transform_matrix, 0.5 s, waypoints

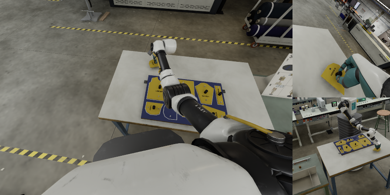R 684 -211 891, 4 1 -100, 98 17 4, 4, tips 15 32 124, 16 59 125, 6 44 71, -10 40 63, -21 39 56. Base. Camera 63 -16 1489, 48 -10 -87, -20 -98 0
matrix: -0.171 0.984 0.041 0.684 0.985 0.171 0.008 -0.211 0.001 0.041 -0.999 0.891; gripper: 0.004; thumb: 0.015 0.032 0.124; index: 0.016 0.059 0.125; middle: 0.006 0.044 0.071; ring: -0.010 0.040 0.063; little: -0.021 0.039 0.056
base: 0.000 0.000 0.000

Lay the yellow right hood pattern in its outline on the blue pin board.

matrix: -0.180 0.983 0.032 0.683 0.984 0.179 0.010 -0.211 0.004 0.033 -0.999 0.912; gripper: 0.000; thumb: 0.016 0.042 0.121; index: 0.018 0.048 0.122; middle: 0.006 0.044 0.066; ring: -0.010 0.040 0.059; little: -0.021 0.040 0.052
base: 0.000 0.001 0.000
